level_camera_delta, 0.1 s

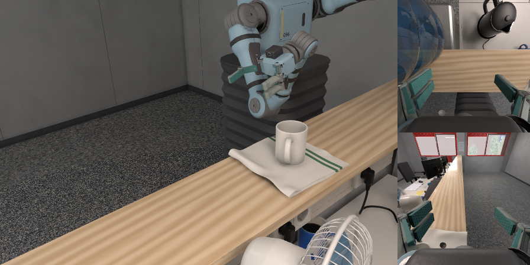R 104 315 905, -77 29 -57, -59 1 81, 120. L 671 286 1068, 0 100 0, -79 0 -62, 120. Camera 511, -3 44 90, 100 6 0

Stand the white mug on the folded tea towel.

R496500498499500501500 L500500500
